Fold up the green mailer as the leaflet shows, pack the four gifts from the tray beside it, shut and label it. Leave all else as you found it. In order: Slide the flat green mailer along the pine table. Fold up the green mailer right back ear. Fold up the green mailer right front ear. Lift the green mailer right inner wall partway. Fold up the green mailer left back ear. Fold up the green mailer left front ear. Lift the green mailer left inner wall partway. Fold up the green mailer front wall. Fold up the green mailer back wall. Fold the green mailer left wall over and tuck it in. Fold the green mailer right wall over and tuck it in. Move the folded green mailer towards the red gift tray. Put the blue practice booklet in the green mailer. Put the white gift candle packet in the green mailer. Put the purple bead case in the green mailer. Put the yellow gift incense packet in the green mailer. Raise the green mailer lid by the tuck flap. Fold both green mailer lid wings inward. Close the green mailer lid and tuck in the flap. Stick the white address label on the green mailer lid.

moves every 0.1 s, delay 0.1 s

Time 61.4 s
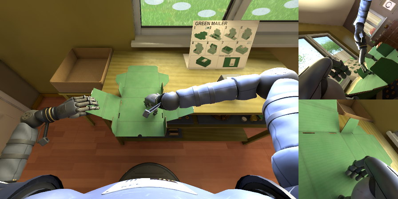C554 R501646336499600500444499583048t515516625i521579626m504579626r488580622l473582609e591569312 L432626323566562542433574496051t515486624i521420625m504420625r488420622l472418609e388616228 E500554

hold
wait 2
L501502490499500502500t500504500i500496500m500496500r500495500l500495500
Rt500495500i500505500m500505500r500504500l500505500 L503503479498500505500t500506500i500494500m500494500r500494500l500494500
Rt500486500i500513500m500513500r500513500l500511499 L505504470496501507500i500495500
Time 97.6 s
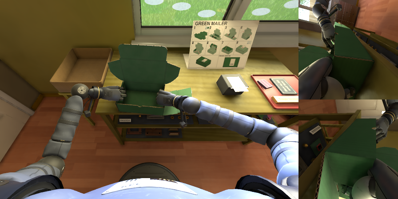C554 R517644355503565576400500504000t514537624i521549625m508548625r488547621l473548608e607607277 L459644356526578556404518519003t514465623i522448626m505446625r488445622l473442609e409627262 E500554

Re484532472
Re481531471
R501509499t505533484i498482491e479529472 Lt504469486i497520491m500509496r500505498
R498503501t502513496i499493498m498496498r500499499e483520483 Lt501487496i499508497m500504498r500502499l500501500
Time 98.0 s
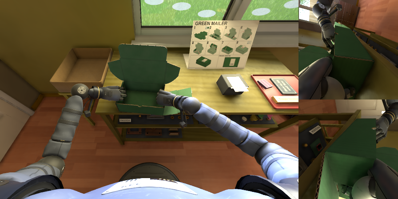C554 R517644355503565576400500504000t514537624i521549625m508548625r488547621l473548608e599619267 L459644356526578556404518519003t514465623i522448626m505446625r488445622l473442609e409627262 E500554

R495495502t500499500i500501500m500501500r500501500l500501500e489510495 L500502501t500501500i500499500m500499500r500499500l500499500
R493484502t500498500i501502500m501502500r500502500l500502500 L501510501498500502500t500502500i499498500m500498500r500498500l500498500
R494473500t499497500i500502500m501503500r500504500l500504500 L502517500494500504500t500503500i500497500m500497500r500496500l500497500
R499466496500501501500t499497499i500503500m501504499r500505500l499505500 L503515499490499505500t500503500i500496500m500496500r500495500l500495500
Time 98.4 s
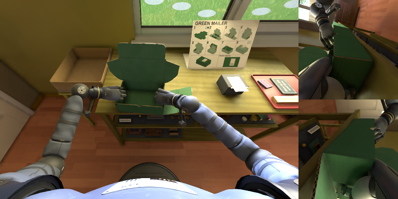C554 R515639355504564577400500504002t515534624i521551625m508550625r487549621l473549608e596620269 L459645356524580555403517519008t514468624i522446626m504445625r488444622l473441609e409626264 E500554

R504463494498502502500t500491499i500512500m501511500r500514501l499514501 L503508499489499506500t501510500i500485499m500488500r500488500l500492500
R510470492494505504500t500483500i500524501m501519501r500524501l499523501 L503505500490499506500t502519500i501471500m500482500r500483500l499484500
R516480490490508507500t501478500i500524500m499523501r500526500l500523502 L503501500490499505500t502520500i500471499m500484500l500486500
R520490488488509508500t500475500i500526500m497525500r500526500l499527499 L504498499489498505500t501509500i499472498m500487500r500488499l500487500
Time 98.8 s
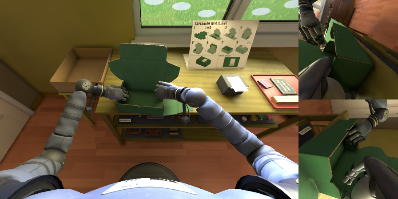C554 R518624351505568573401496510029t515522624i522567626m509566626r487568622l472568610e599617270 L459646355517589542402511515036t515482624i521431625m504430625r488429622l473428610e409624270 E500554

R521496488488509509500t500475500i500527499m497527499r500526499l499523497 L504496500489498506500i499488498
R521498489488509509500t500484500i499520499m498519500l501517496 L504494500490499506500t500498501i500501501
R521499490488509508500t500493500m497512500r500511499 L503494500490499505500t500498501i500508502r500499500
R521499490488510508500l501505498 L503495500489498505500
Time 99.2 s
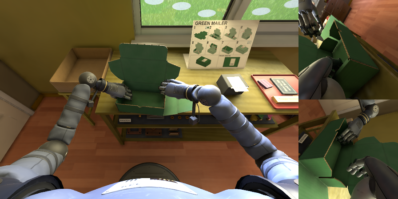C554 R527622346503581558404486525086t515495624i521596625m506595626r487597622l472595607e604616264 L461645354508596527401505512054t515487624i521414624m504421625r488420621l473419610e410621278 E500554

R521500489488510508500i500501500 L503495500489498506500t500499500i500504501
R521500489488509509500e510497485 L503495500490499506500
R522499489488509509500e510496485 L503496500490499505500
R521499489488509508500 L503499500490499505500
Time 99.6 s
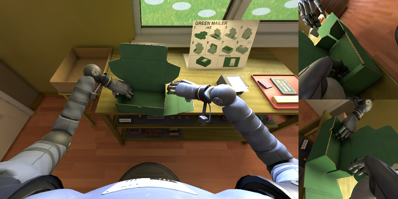C554 R536622340499591542412479542088t515495624i521598625m504598626r487599621l472598606e609614258 L461643353499599511400498509050t515486625i521420626m504421625r488420621l473419610e413617285 E500554

R521500490488509508500 L503502499492499504500
R524501489488509509500 L502506499495499503500
R527502489489509509500 L500509500
R533504488492509511500 L499510500
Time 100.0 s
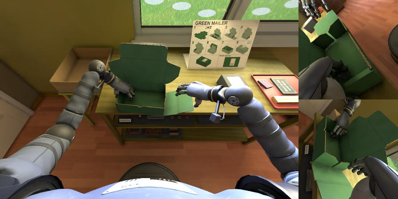C554 R547622335491596525422477558088t515495624i521598625m504598626r487599621l472598605e616610249 L462644353493600500401493508050t515486625i521420626m504421625r488420621l473419610e415615288 E500554

R539506488496508513500e511490455 L500511500
R543510488502505513500e503496448 L500512500
R544514491508503512500e493503449 L499516500
R540517495510502511500e484510459 L498516500
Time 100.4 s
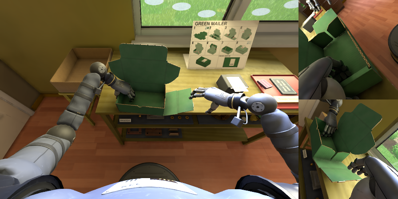C554 R563626330474593525433464565088t515495624i521598625m504598626r487599621l472598605e617608229 L463646354495600501400495508049t515486624i521422625m504421625r488420621l473419610e415616289 E500554

R532520497509502509500e478516471 L498516500m499499501
R517527499507502507500e475520481
R504534501506502506500e473522489 Li499497501
R497537502506502505500 Li500496501
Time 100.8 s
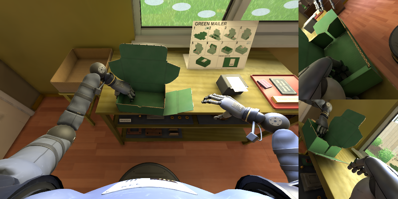C554 R574635328463584539442446561088t515495624i521598625m504598626r487599621l472598605e606616219 L463646354496600501400496508049t515486624i521423625m504422625r488420621l473419610e415616289 E500554

R494535503505502504500 Lm499498501
R488525504503501503500 Lt500499500i500495501
R481514504502500502500
R474505505 Li499494501m500497501
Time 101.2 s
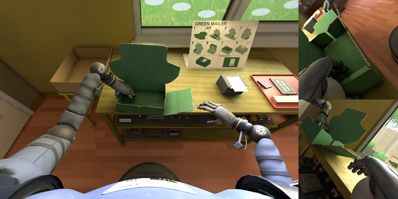C554 R571648329459579545447439558088t515495624i521598625m504598626r487599621l472598605e596623218 L463646354496600501400496508049t515486624i521423625m504422625r488420621l473419610e415616289 E500554

R470497506500499500500
R473488507500497500500
R478481509500494500500 Li499494501
R481478511500492501500 Li499493501
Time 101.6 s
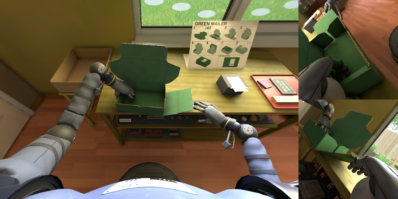C554 R559645331457578545445438556088t515495624i521598625m504598626r487599621l472598605e596624221 L463646354496600501400496508049t515486624i521422625m504421625r488420621l473419610e415616289 E500554

R481478512501491502500
R481481514502489504500 Lm500497502
R482485516503486505500
R484489518503484506500m500501499 Li499492502
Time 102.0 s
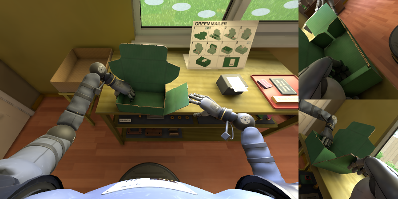C554 R550635336447575539440434545088t515495624i521598625m504598626r487599621l472598605e598625234 L463646354496600501400496508049t515486624i521422625m504421625r488420621l473419610e415616289 E500554

R484492519503484506500
R481493520504485507500 Li499492501
R478494520503485508500i500501500 Lm500497501
R476497519502486508500 Li499491500
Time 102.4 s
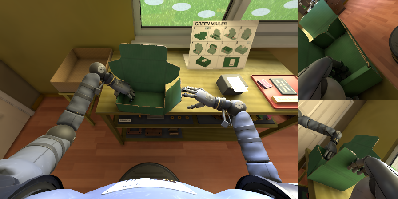C554 R541631343431567529438426526088t515495624i521597625m504599625r487599621l472598605e594627251 L462646354496600501400496508049t515486624i521422626m504421626r488420621l473419610e415616289 E500554

R475498518502488507500i500502500
R477500515501491504500 Lt499500500
R479502512501493502500i500502500 Li499490501
R479503509500495502500 Lm500497501
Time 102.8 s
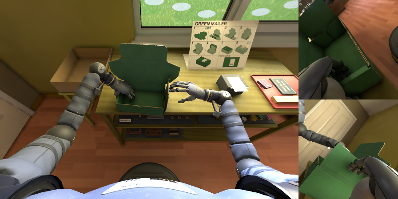C554 R531629348422560518442420513088t515495624i521598625m504599625r487599621l472598605e587627264 L463646354496600501400496508049t515486624i521422626m504421625r488420621l473419610e415616289 E500554

R479504508500496501500 Li499490500
R479505508500496500500
R479506508499496499500
R480506508499497499500m500501501 Lm501497501
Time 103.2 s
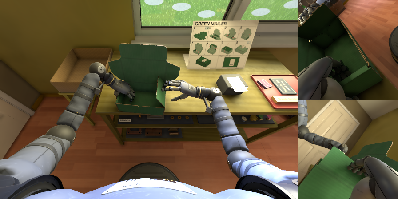C554 R522630351420558512442419508088t515495624i521599626m504598624r487599621l472598605e581627271 L462646354496600501400496508050t514486624i521422625m504421625r488420621l473419610e415616289 E500554

R482505507500498499500 Li499489501
R489504505 Lt501500500
hold
R500502502499500500500
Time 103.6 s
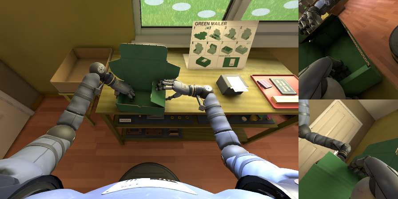C554 R516631352420559510442419507089t515495624i521599626m504599625r487599621l472598605e579627273 L462646354496600501400496508050t515486624i521421625m504420625r488420621l473419610e415616289 E500554

Li498489500
Rm500499500 Lm500498501
R499503503499500497500t500505500i500495500m500495500r500494500l500496502
R497504502499499491500
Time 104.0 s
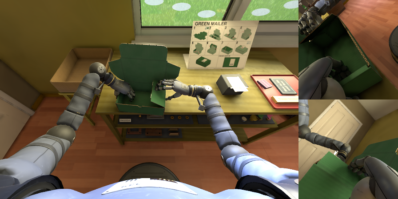C554 R516631352420559510442419507089t515495624i521599625m504599625r487599621l472598606e579627273 L462646354496600501400496508050t515486624i521421625m504420625r488420621l473419610e415616289 E500554

R495505502498499486500t500505500i500495500m500495500r500494500l500496502
R495507502498499485500t500499500i500495500m500495500r500494500l500496502 Li498489500m500499501
R496507502498500485500t501503500i500498500m500499500r500498500l500498501e513491507
R497507502498500485500t501508501i500497501m500499500 Li498488500
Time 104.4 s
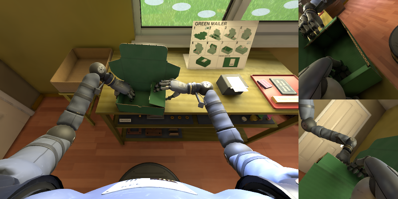C554 R515633352433574508427432508080t515499624i521594625m504594625r487590621l473593608e584623276 L462646354496600501400496508050t515486624i521421625m504420625r488420621l473419610e415616289 E500554

R498507502498500486500t500510501i500496501m501499501r500499500l500499500
R498506502498500487500m501498500l500498501 Lt500500499
R497506502498500487500t500504500 Li498488501
R498506503499500487500i500497500m500498500r500499500
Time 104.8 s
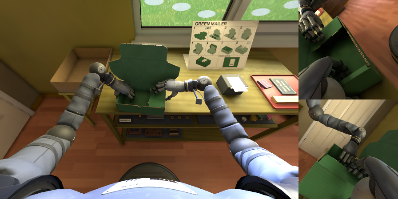C554 R514636352450586506414450510070t515507625i520591626m504593625r487589621l473591608e587620280 L462646354496600501400496509050t515486624i521421625m504420625r488420621l473419610e415616289 E500554

R498507502499500487500t500503500r500498500l500498501 Lm499500501
R498509502498500486500t500503500i500497500m500498500r500497500 Lt499500501
R498510503497499484500m500497500l500497500 Lt500500501
R498512503497500483500t500503500i501497500r500497500l500498500
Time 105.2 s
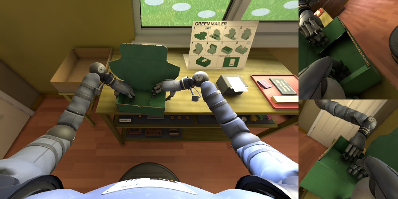C554 R514639352469595504405469510064t515511625i520588626m504591625r487587621l473589609e587616285 L462646354496600501400496509050t515486624i520421625m504420625r488420621l473419610e415616289 E500554

R498510502498500488500t500503499i500497500m500497500l500498500 Li499487500m500500501
R499505502500500495500t500503499i500496500m500497500r500497500l499500499
Rt500503499i500495500m500496500r500496500l499500499 L500516500
Rt500504500i500495500m500496500r500496500l499499498 Li500487500
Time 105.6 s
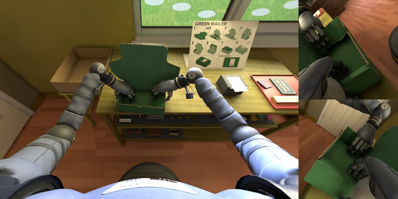C554 R514641352483599502402483511058t515514624i521586626m504588625r487584621l474582611e587615287 L462646354497600501400496509050t515486624i520421625m504420625r488420621l473419610e415616289 E500554

Rt500504500i500494500m500496500r500496500 L500502502500500500500i500487501
Rt500505500m500496500r500496500l499499498
Ri500495500l499499499 Li500499500m501501501
Rt500506499m500497499r500497500 Li500509500m500500501
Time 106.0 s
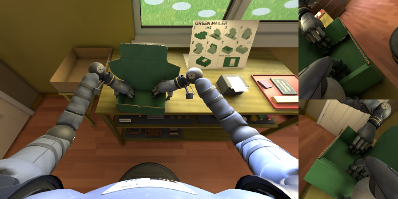C554 R514641352483599502402483511053t515515624i521583626m504583626r487580621l473581609e587614286 L463646353498600501400498509056t515486624i520409626m504420626r488420621l473419610e415616287 E500554

Rt500508499i500495499m500497499r500499500l500498500 Li501511499m500501500
Rt500509499i500494500m500497500 Lt500496500i501498500m500502500
R499500499500500499500t500511499i500493499m500497500r500499500l500498500 L499509499499500503500t500492499i500496500m500503499
R499500497499500496500t501512499m500496500l500498500 L498515497499499506500t500490499i500497500m500505499r500502500l500502500
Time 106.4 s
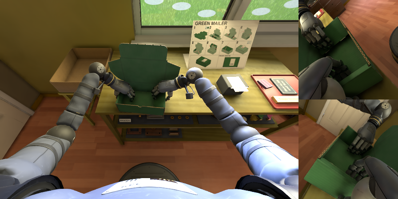C554 R515642352484599502402483511049t515517624i521581626m504581625r487579621l473579609e587614286 L463646354497600501400497509051t515484624i521417626m504421626r488420621l473419610e415616288 E500554

R498504498498500491500t502514498i500493499m500496499r500498500l500498500 L498517496r500503500
R498507500498499487500t504515497i500492499m500495499l500497500 L498517497499500504500t501492499i500501500m500504499r500503500l499503500
R498508500498499487500t504516497i500492500m500495500r500498500l500497500 Lt501491499m500503500r500503500
R499507500499500490500t504516497i500493500m500495500r500498500l500497500 Lt501493499
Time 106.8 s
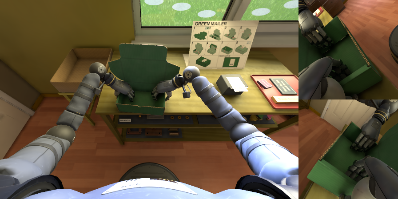C554 R515643352498600500401498511038t514522624i521574625m504576624r487577621l473576609e585612291 L462647354495600501400495508045t514480624i520416625m504426624r488423621l473421610e415616288 E500554

R500505500499500497500t504517497i500494500m500496500r500498500l500497500 Lt501495500i501500501m500500501
R501504500500500503500t504518496i500494499m500496499r500498500l500497500 Lt501497500
R501502498505500505500t504519495i500493498m500496499r500497500l500496500 Lt501498500i501499501
R501501497511499505500t504518495i500491498m500496499 Lt501498500
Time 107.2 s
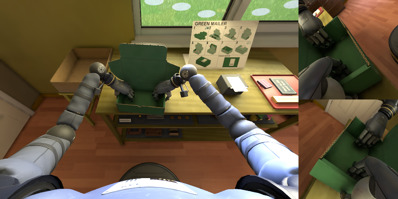C554 R517643352501600502401501511028t514528623i521570625m504571624r487575622l473572609e587612289 L462646354495600500400495508044t514481624i520416624m504428625r488425621l472422610e415616289 E500554

R501500497513499504500t504518495i500491498m500496500r500497500l500497500 Lt501499500i501498501
R501499497514499504500t505518495i500491498r500497500 Lm500498500
R501498497514498506500t505518494i500489497m500495499l500498500
R502498497514498506500t505519494i499487497m500494498r500497499l500498500 Lt501499500
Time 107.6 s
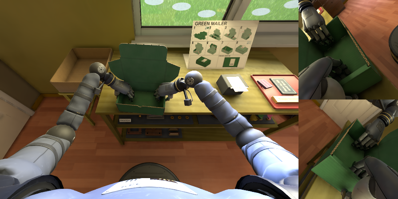C554 R518643351495597522401492509022t514532623i521569625m504569625r488571621l473569609e593615280 L462646354496600500400496508045t514481624i520415624m504427625r488425621l472422610e415616288 E500554

R503498497514498506500t505520493i499485496m500493498r500497499l500498500
R503497497515497506500t505521493i499485496l500498500
R502497498515498504500t504521492i500483495m500493498r500498500l500498500
R501496498514499502500t504522491i499482495m500492497l500498500 Li500498501
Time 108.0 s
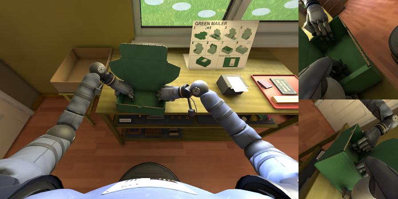C554 R519643350486590542401483503019t516534623i521569625m504568625r488568621l473566609e598618271 L462646354496600500400496508046t514481624i521415624m504426625r488425621l472422610e415616288 E500554

R500496499514499500500t503523491i499480494m500491497r500498500l500498500
R500496499514500499500t503524490i499479494m500491497r500498500
R500496500510500500500t503525490m500490497r500498500
Rt502527488i499478493r500498500l500499500
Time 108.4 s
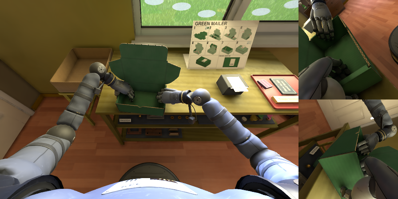C554 R519642350486580558401484499018t517534623i521568626m504566625r488566621l473564609e600619265 L462646354496600500400496508046t514481624i521415624m504426625r488425621l472422610e415616288 E500554

Rt502528487i499477492m501490496r500498500l500498500
Rt502530487i499476492m501489496r500497500
hold
Rt501532485i498475491m500488495r500497499
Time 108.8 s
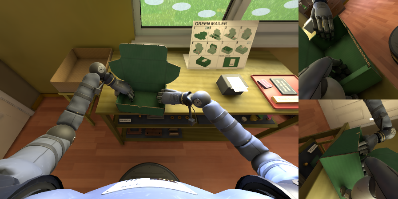C554 R519641350485579559401483498016t518535623i523567626m505565625r488563621l473563609e600619265 L462646354496600500400496508046t514481624i521415624m504426625r488425621l472422610e415616288 E500554

Rt501533484i497476491m500488495r500497499l500498500
Rt501534483i497476491m500488495r500497499
hold
Rt502534482m500490496r501498500l500498500
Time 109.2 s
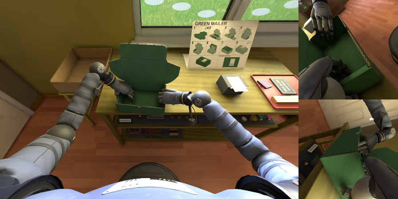C554 R519641350486579559401483498006t517538623i520559624m504559623r487561620l473561609e600619265 L462646354496600500400496508046t514481624i521415624m504426625r488425621l472422610e415616288 E500554

Rt502533482i500485494l500497499
hold
Rt501532484r500498500l501497499 L498516498t501499500
R498503501501500501500t501530485i501487495 L495511497500500504500t501501500i500499501m500498500r500498500l500499500
R499508501502500501500t500528486i501488495m500494497r500499500l501498500 L493506497500499502500t500504500i500501501m500495501r500496500l500496500
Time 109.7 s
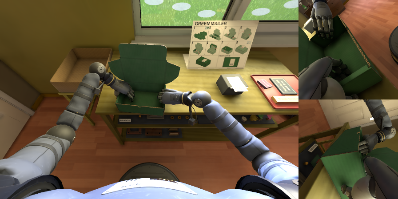C554 R519642350486579560401483498004t517538623i520557624m504558623r488559620l473560609e600619265 L462646354496600500400496508046t515481624i520415625m504426625r488425621l472422610e414616288 E500554

R499510500502499501500t500527487i500488496r500499500 L492499497500499501500t500507500i501504501m500493501r500494500l500494500
R500512499502499501500t499526488i499489496 L491493497500499500500m500494500r500495500
R500514499t499525489r500498500l501497499 L493488499500499499500m500496500
R500516499t500524489 L495488500500499499500
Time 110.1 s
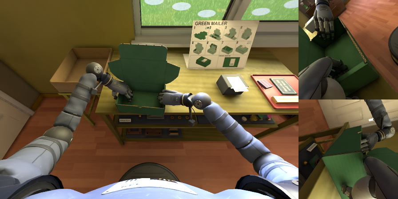C554 R520643350484577562402482497004t516539623i521558624m504558623r488560621l472561610e601619263 L459644352498600500400498506054t515487624i521418626m504419625r488419621l472416610e412616287 E500554

R500519499t503526488i499487495m501495499l500498499 L497494501500499499500
R500521499 L498499501
R500522499
hold
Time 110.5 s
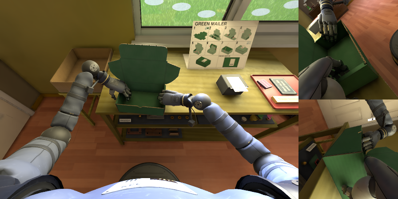C554 R520643351483577562402481497004t515539623i520558624m504559624r488560621l471562609e601619264 L458641352499600500400499505055t515488624i521418626m504418625r488418621l472416610e411616287 E500554

hold
hold
R499520500 Lt500496500i500503500m500504500r500503500l500502500
R499519500t503521491i500489496m500496498l501498500 Lt500494500i500504500m500505500r500505500l500504500
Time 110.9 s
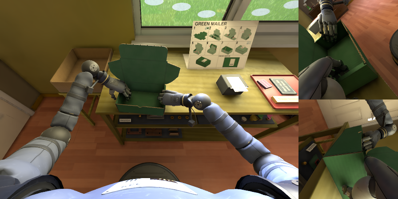C554 R520643350484577562402481498004t515539623i520558624m504559624r488560621l471562609e601619264 L458641352499600500400499505055t515488624i521418626m504418625r488418621l472416610e411616287 E500554

R500518500t503519492i501491496 Li500505500m500505500r500505500
R500517500t503517493i501492497m500497499 Lt500496500i500505500m500505500r500505500l500503500
R500515500t502515494 Lt500496500i500506500m500505500r500505500l500503500
Rt502514495i500493498m500498499r500498500 Li500506500m500505500r500505500l500503500
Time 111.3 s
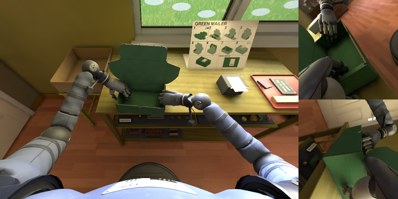C554 R520643350484577562402481498004t515539622i521558624m504559624r488560621l472562610e601619264 L458641352499600500400499505043t515482624i521424626m504424625r488424621l472420610e411616287 E500554

R500513500 Lt500496500i500506500m500505500r500505500l500503500
R500512500t502513495 Lt500496500i500506500m500505500r500505500l500503500
R499511500i499494498 Lt500496500i500506500m500505500r500505500l500504500
R500510500t502513496 Lt500496500i500506500m500505500r500505500l500504500
